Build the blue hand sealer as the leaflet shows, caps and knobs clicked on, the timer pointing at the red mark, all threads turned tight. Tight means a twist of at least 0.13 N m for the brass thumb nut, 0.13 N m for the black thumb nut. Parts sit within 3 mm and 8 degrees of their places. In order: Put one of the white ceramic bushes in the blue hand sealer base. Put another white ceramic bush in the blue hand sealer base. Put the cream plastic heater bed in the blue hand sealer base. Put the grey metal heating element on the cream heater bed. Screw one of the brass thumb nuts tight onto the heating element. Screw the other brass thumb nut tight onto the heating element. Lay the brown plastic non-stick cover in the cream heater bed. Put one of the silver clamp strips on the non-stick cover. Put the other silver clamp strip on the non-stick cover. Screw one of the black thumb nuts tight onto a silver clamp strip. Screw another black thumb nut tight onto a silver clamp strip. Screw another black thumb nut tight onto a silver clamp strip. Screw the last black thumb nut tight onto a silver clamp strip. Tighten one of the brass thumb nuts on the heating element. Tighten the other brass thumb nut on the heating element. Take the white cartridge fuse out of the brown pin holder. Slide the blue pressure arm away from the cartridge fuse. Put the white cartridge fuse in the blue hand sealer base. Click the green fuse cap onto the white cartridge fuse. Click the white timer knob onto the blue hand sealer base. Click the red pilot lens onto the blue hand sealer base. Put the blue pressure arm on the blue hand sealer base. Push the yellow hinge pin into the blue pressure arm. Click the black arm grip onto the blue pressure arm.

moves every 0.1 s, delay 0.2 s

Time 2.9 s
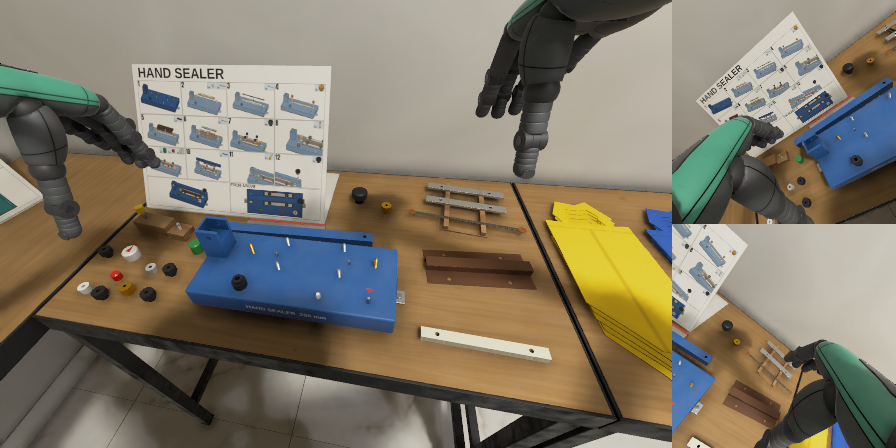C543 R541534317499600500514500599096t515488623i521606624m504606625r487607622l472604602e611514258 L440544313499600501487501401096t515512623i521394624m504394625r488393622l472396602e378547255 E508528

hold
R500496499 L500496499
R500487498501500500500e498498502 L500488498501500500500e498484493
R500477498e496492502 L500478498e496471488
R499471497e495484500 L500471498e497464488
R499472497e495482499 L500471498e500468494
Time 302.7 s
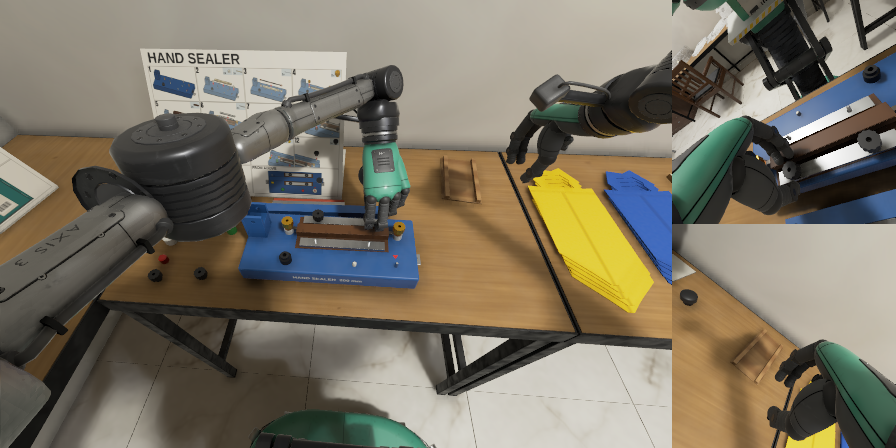C552 R580583346500600500506500600031t515524624i523569625m506570625r490540566l479539560e625525250 L516607340500600501488499599027t515475624i524433625m506432625r490460566l478461559e467547301 E504543

hold
hold
L499500500
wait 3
L500499500500481500500
L500499500500462500500e448506509
L498499500500452499500
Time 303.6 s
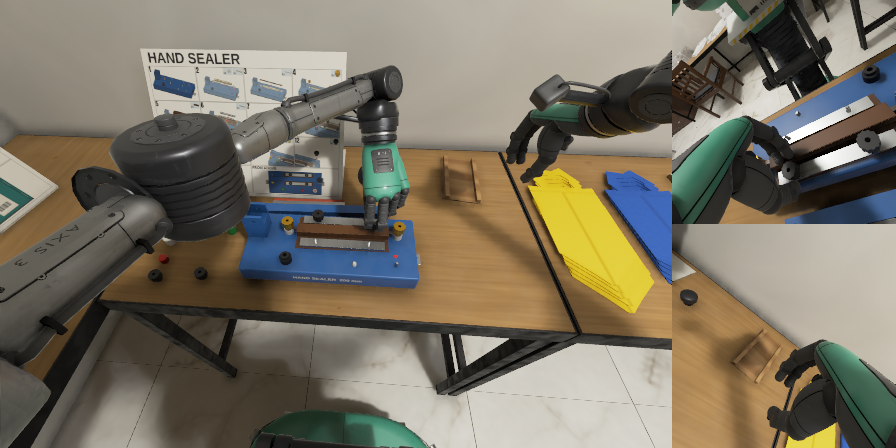C552 R580583346500600500506500600031t515524624i523569625m506570625r490540566l479539560e625525250 L516607340500600502479498598027t515475624i524433625m506432625r490460566l479461560e463548302 E504543

L498499499499451499500
L499499499499451499500e441507496
L501499499500451499500
L501500499500451499500
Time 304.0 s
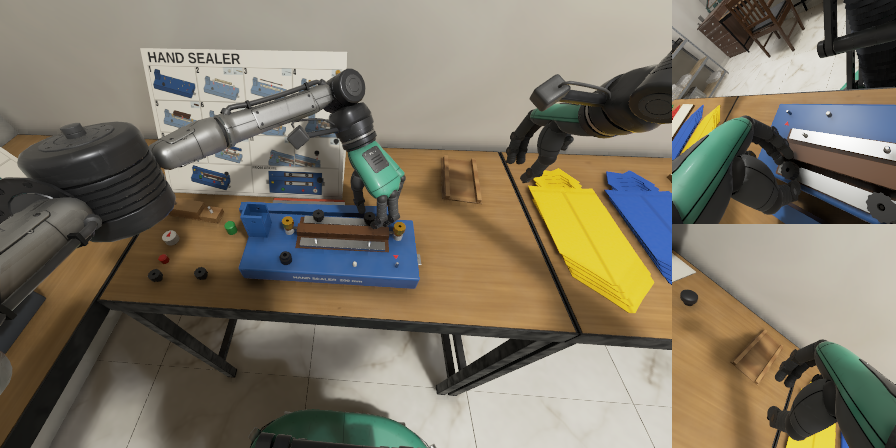C552 R580583346500600500506500600031t515524624i523569625m506570625r490540566l479539560e625525250 L516607341499600502422498563027t515475624i524433625m506432625r490460566l479461560e439551303 E504543

L500500499500451498500t500497500i500502500m500503500e457494490
L499499499500452499500t500495500i500504500m500505500
L500498499500458499500i500504500m500505500
L501499499500487499500t500496500i500505500m500505500e492504496
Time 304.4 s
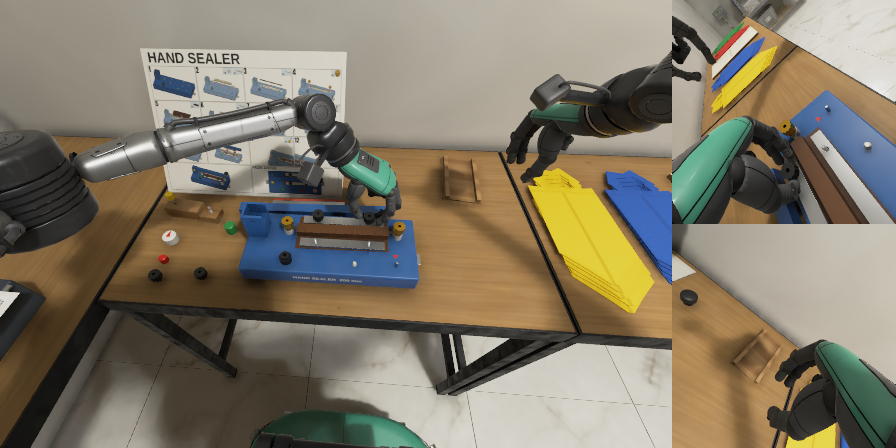C552 R580583346500600500506500600031t515524624i523569625m506570625r490540566l479539560e625525250 L516607341499600502400499499022t515472624i524435625m506435625r490460566l479461560e421549299 E504543

L500500499500521499500t500496500i500505500m500505500
L500501500500541500500t500497499i500501500m500501499
L500500500500547500500t501489496i499503498m500504497r500499498l500500498
L501500500500548500500t500482493i498508496m500507496r500500497
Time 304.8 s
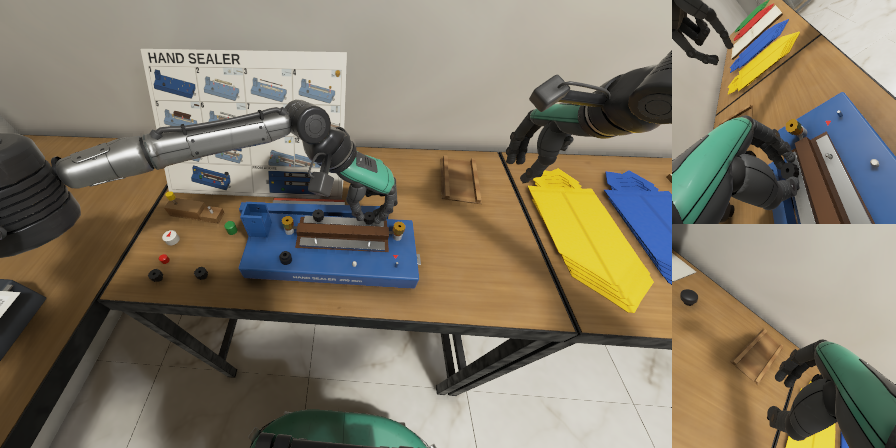C552 R580583346500600500506500600031t515524624i523569625m506570625r490540566l479539560e625525250 L516607341500600502401499511016t516470625i524438626m506439625r490460566l479461560e423552299 E504543

L501499499500548500500t500481493i499509496m500508496l500500497
L501499499500548501500i499510497m500508497r500500497e554492508
L501499498500547501500t496483494r500500497l501499498e556485506
L500498498500533501500t493483494m500506498r500500497l501499498
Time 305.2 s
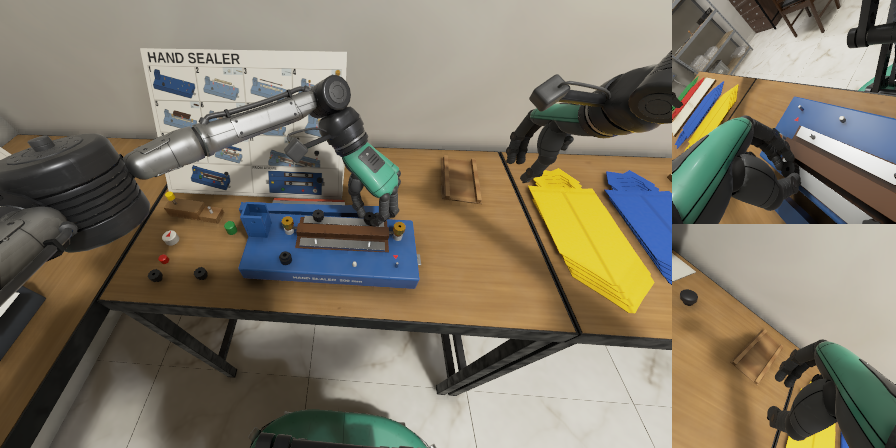C552 R580583346500600500506500600031t515524624i523569625m506570625r490540566l479539560e625525249 L516608341501600502430499571012t521467623i524438624m505441624r491460562l479461557e442552303 E504543

L499498498500515501500t489483494m501503499r500500497l500499498
hold
Lt490482494r499499497l500500498
L498499497500502501500
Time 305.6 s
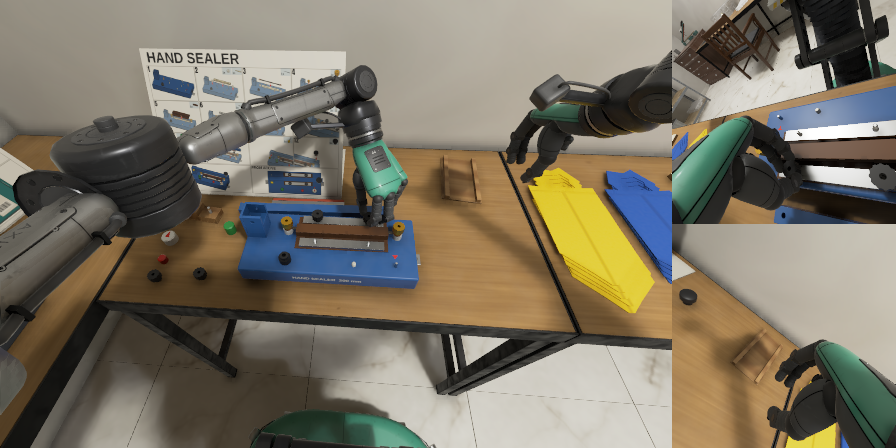C552 R580583345500600500506500600031t515524624i523569625m506570625r490540566l479539560e625525249 L516607341501600501453499588012t519468624i524438625m505443624r491460559l479460554e452549303 E504543

L498499498501517501500l500499498
L498499498501535501500
L499499498500532501500r500498499
L498499498500516502500
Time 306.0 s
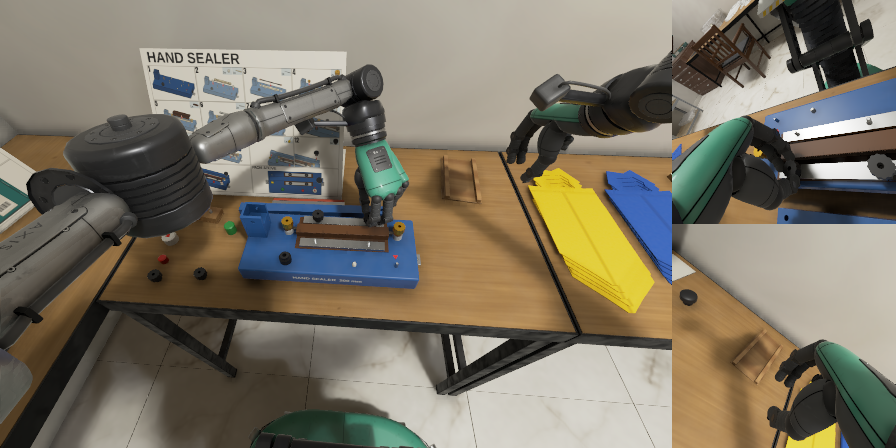C552 R580583346500600500506500600031t515524624i523569625m506570625r490540566l479539560e625525249 L516607340501600501475499597012t513467624i524438625m506443624r490459557l478459552e461548302 E504543

Lt504481494i498513496m500503499l500500499
Lt507482494
Lt507485496i499511497
Lt502493499i500504499m500501500
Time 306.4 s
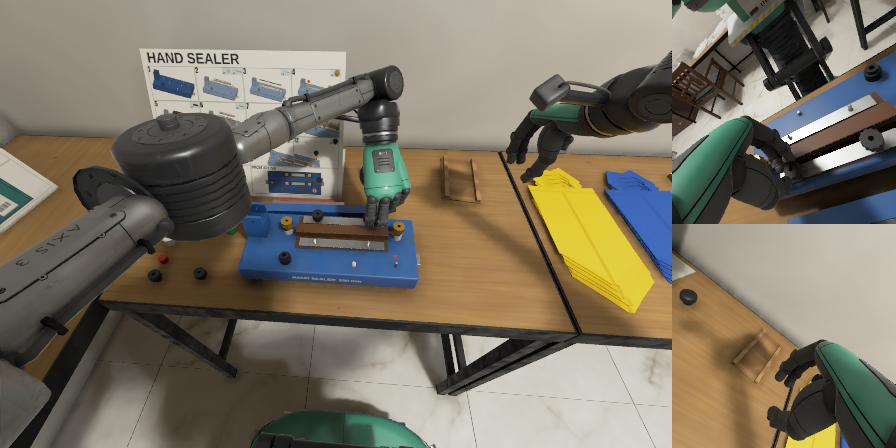C552 R580583346500600500506500600031t515524624i523569625m506570625r490540566l479539560e625525249 L517607340501600501489499599008t508465623i523439625m506445623r490457556l478459551e467547301 E504543

Lt499500500i500499500m500499500l500500501
Lt499500500i500498500m500498500
Lt500501499i500498500m500497500
Lt501501499i500497500m500497500
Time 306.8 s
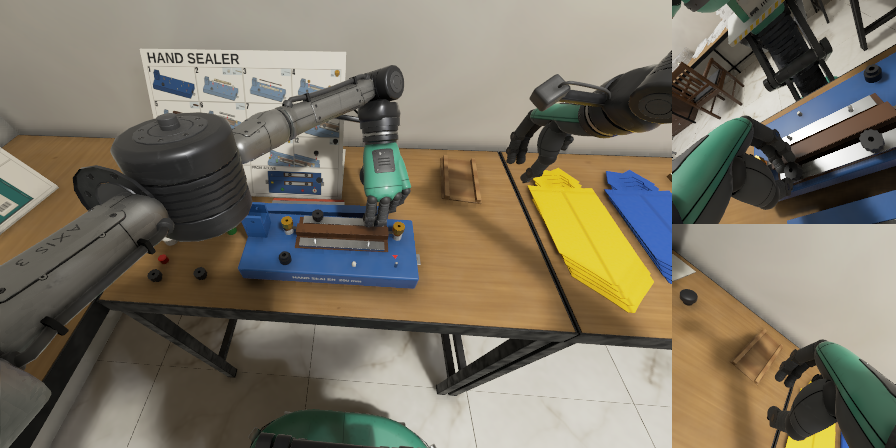C552 R580583346500600500506500600031t515524624i523569625m506570625r490540566l479539560e625525250 L516607340501600501489499599012t507468624i524438625m506444623r490457556l478459552e467547301 E504543

Lt501498499i500500499m500500499
L498494501t503504500i500495500m500493500r500501501l501500501
L498486501t506509501i500493500m500487501r500500503l500500503
L494474500501499500500t508510501m500486501r500501504l501502505
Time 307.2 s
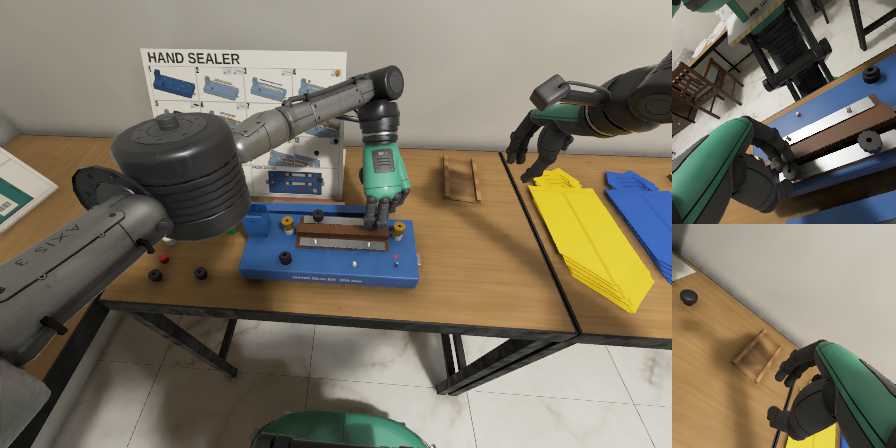C552 R580583346500600500506500600031t515524624i523569625m506570625r490540566l479539560e625525250 L516607340500600501489499599016t507469623i524436625m506440623r490458557l478459552e466547301 E504543

L488465497500498500500t505505501m500493501l500501503e471485509
L473468494500496500500m500499501r500503504e452487510
L457479490500494500500r500502504l500500502e436494506
L446491487499493500500e429501500
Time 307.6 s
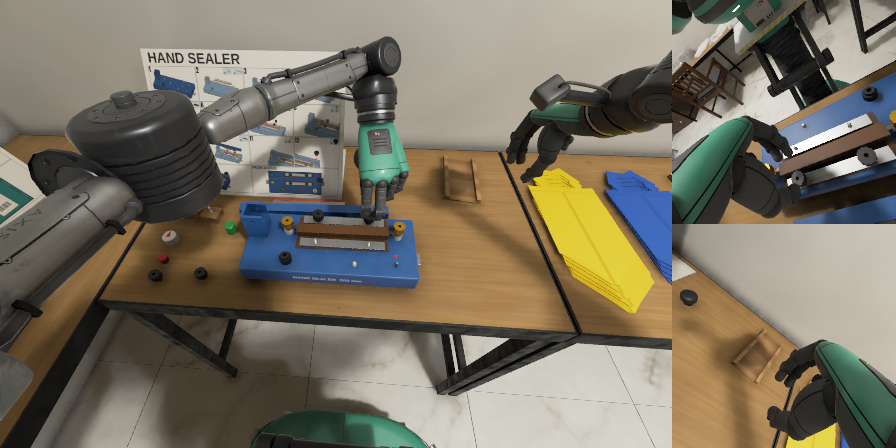C552 R580583346500600500506500600031t515524624i523569625m506570625r490540566l479539560e625525250 L511595339500600502486498599034t514478624i524430625m506428625r490459561l478460556e454542305 E504543

L443497487499493499500r500500502e432503493
L443500487499493500500r500500502l501500501e437504487
L444500487499492500500l501500501e442502482
L444501486499492500500r500499501e446501478
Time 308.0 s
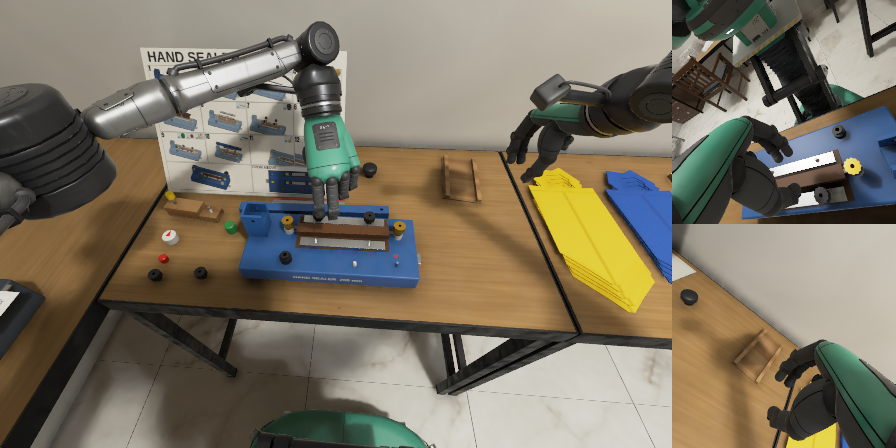C552 R580583345500600500506500600031t515524624i523569625m506570625r490540566l479539560e625525250 L488592334501600502476498597033t514477624i524429625m506429625r490460565l478460558e426542302 E504543

L443500487499492500500l500501501e450501475
L443500487499492501500e453499472
L444501487499492501500e457497470
L444500487500493500500
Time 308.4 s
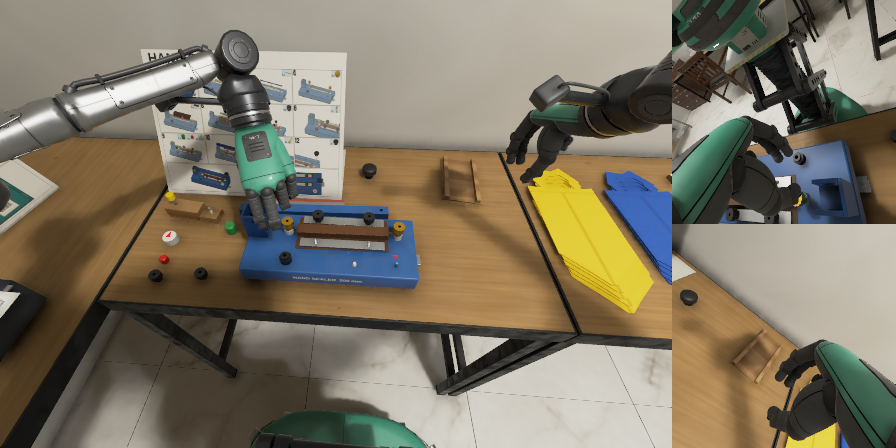C552 R580583346500600500506500600031t515524624i523569625m506570625r490540566l479539560e625525250 L465592329500600502465498594033t514477624i524429625m506429625r490460566l478461559e405543292 E504543

L444500487500493500500
L444500487499493500500
L445500487499492500500
L445501487499492501500
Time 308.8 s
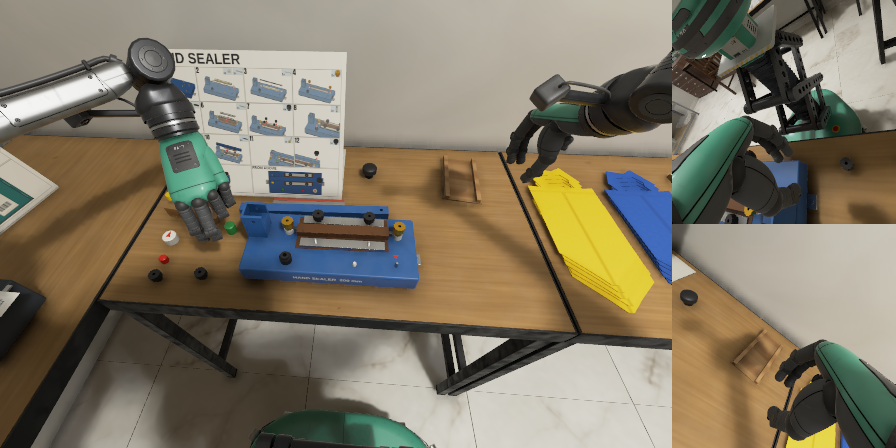C552 R580583346500600500506500600031t515524624i523569625m506570625r490540566l479539560e625525250 L442592323501600502456498590033t514477624i524429625m506429625r490460566l478461559e389541277 E504543

L446504487500493501500
L452517489500494500500
L462532492500495500500
L477543495499497500500e497503493
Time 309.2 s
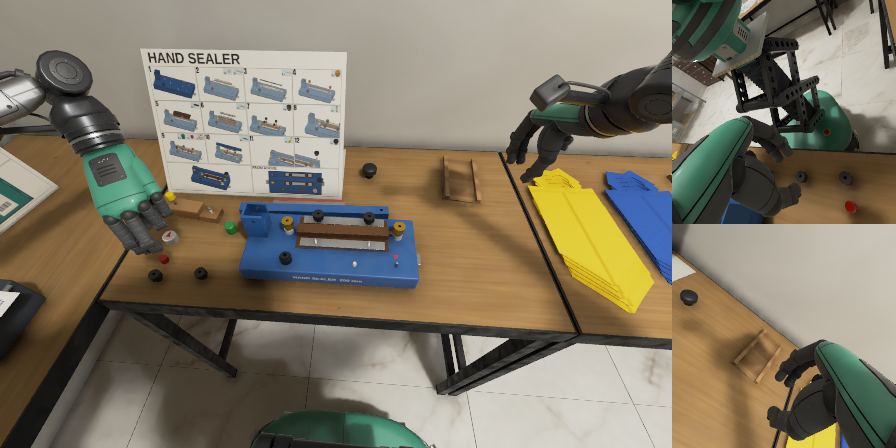C552 R580583346500600500506500600031t515524624i523569625m506570625r490540566l479539560e625525250 L420595318500600502447499585033t514477624i524429625m506429625r490460566l478461559e380540264 E504543

L490546498
L498538500500500501500
L500526499
L500512500
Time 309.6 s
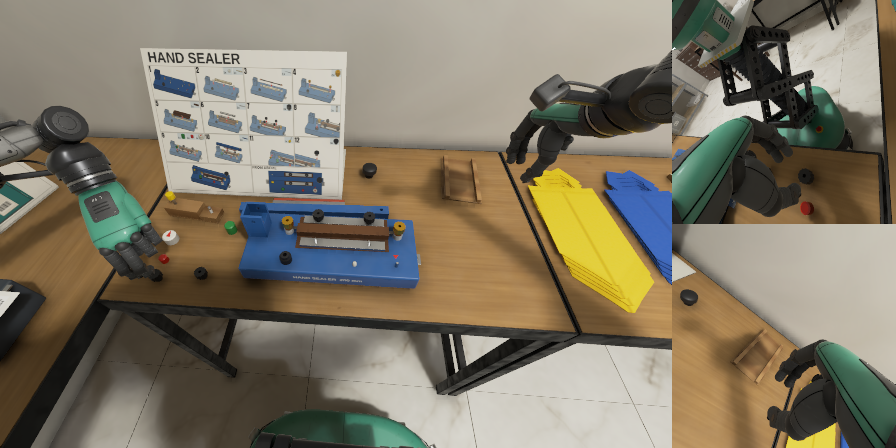C552 R580583346500600500506500600031t515524624i523569625m506570625r490540566l479539560e625525250 L413613316500600501444499583033t514477624i524429625m506429625r490460566l478461559e380542263 E504543

L500504500
hold
hold
L500502500
L500505500500499500500
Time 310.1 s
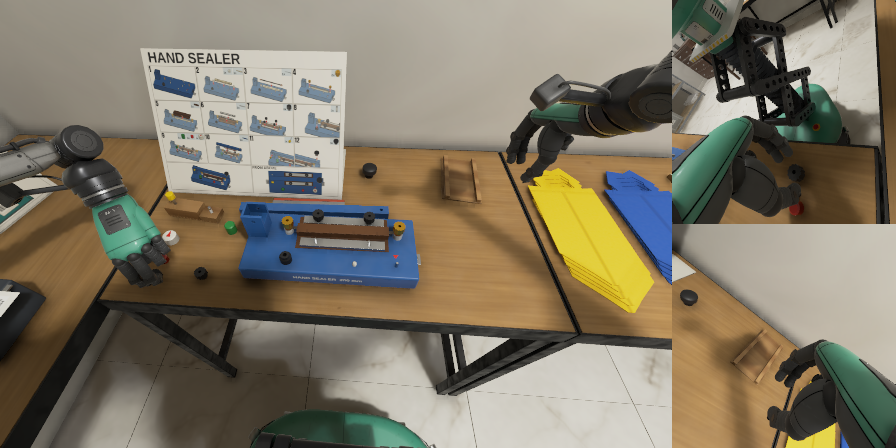C552 R580583346500600500506500600031t515524624i523569625m506570625r490540566l479539560e625525250 L413616316500600501444499583033t514477624i524429625m506429625r490460566l478461559e381543263 E504543

L500508500
L500508501t501498500i500502500m500502500
L500507500t501495500i500504500m500504500
L500506500m500504500
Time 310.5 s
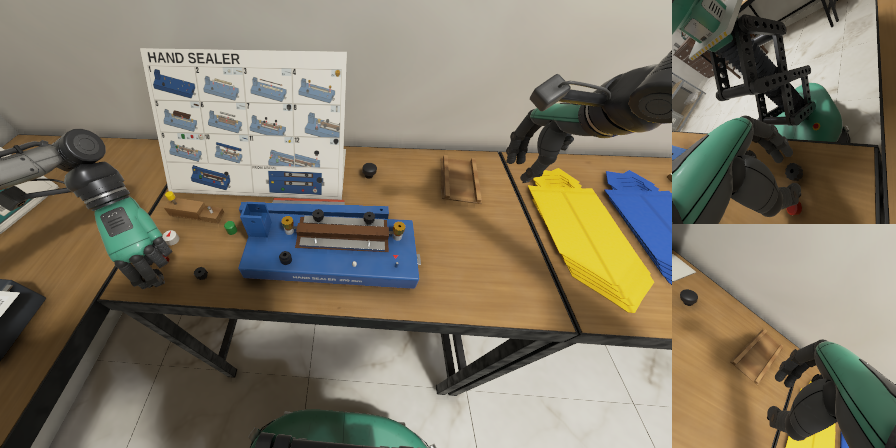C552 R580583346500600500506500600031t515524624i523569625m506570625r490540566l479539560e625525250 L413619316500600501444499583033t514477624i524429625m506429625r490460566l478461559e381544264 E504543

Lt500496500i500504500m500504500
L500501500t500496500i500504500m500504500
Li500504500m500504500
Lt500496500i500504500m500504500
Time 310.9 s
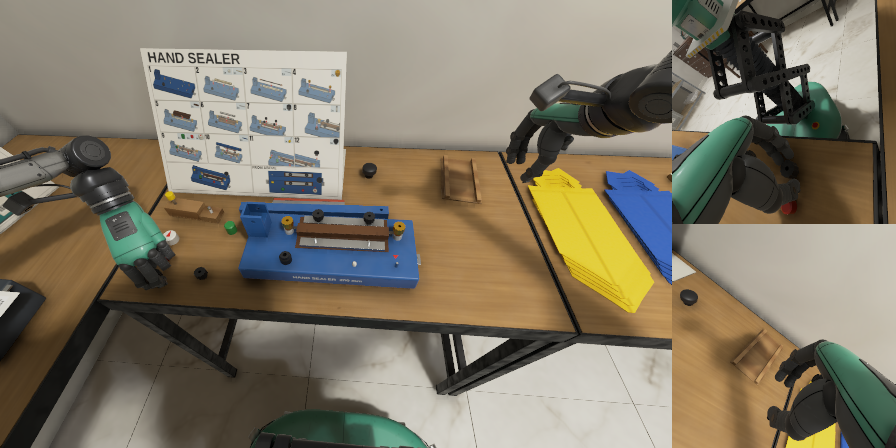C552 R580583346500600500506500600031t515524624i523569625m506570625r490540566l479539560e625525250 L413621316500600501444499583023t515472624i524434625m506434625r490460566l478461559e381545264 E504543

Lt500497500i500504500m500504500
Lt500501500i500502500m500505500
L500498500t500497499m500501499
L500496500t501488497i499504499m500503498r500500498l501500499
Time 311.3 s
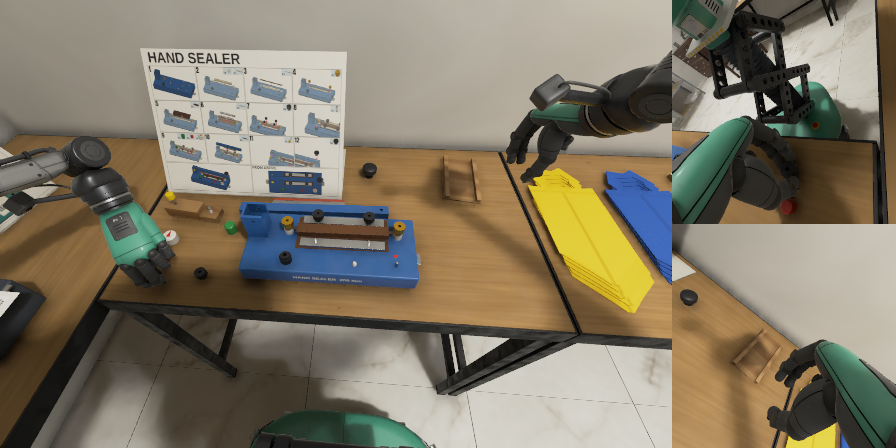C552 R580583346500600500506500600031t515524624i523569625m506570625r490540566l479539560e625525250 L413621316500600501444499583016t515470625i524438625m506438625r490460566l478461559e381545264 E504543

L500493500t502479493i498508497m500506496r500500497l501500497
L500491499t502479492i498510496m500509496r500500497
L500490499t501480493i498511496r500500497l501500497
L500490500m499510496r500500497
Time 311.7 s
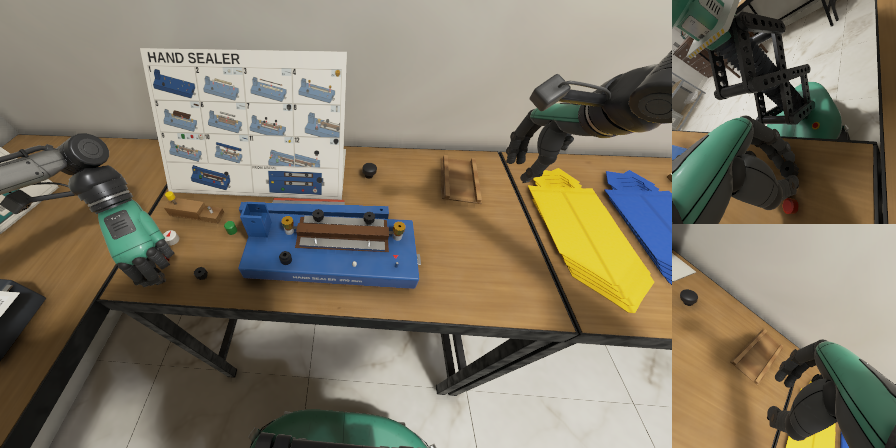C552 R580583346500600500506500600031t515524624i523569625m506570625r490540566l479539560e625525250 L413619316500600501444499583014t516467624i524438625m506439625r490460564l479461557e381544264 E504543

L500493500r500500497l501499498
Lr500500497l500500498
hold
Lr500499497l500500498
